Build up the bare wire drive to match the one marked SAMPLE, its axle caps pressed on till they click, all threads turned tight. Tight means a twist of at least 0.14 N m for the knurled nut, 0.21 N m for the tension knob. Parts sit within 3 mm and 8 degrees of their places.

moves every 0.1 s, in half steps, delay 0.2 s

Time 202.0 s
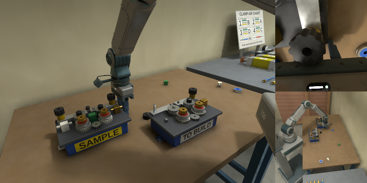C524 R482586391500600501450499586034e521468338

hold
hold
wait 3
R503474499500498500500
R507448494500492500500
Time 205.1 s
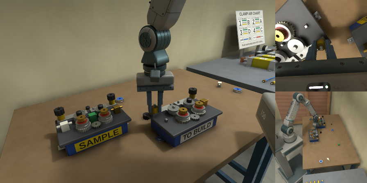C524 R511569365500600501400500500021e546436332

R500502500500500500510
R500502500500500500506
hold
hold
hold
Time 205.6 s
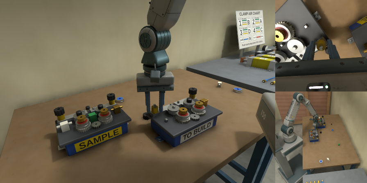C524 R511569365500600501400500500031e546436332

hold
hold
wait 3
R500472500
R498448504500494500500
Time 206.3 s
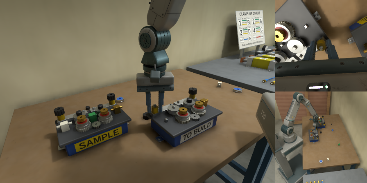C524 R511569365500600501400500500027e546436332

R493444523500468500500
R483462545500440500500
R476482562498422499500
R475498563498418499516
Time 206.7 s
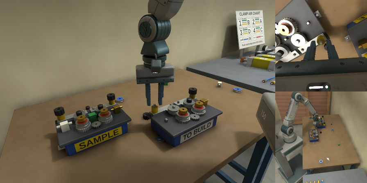C524 R510560368500600501401500485027e552432333

R478532556500426500500
R481564546502440501500
R489590526500464500500
R496592509
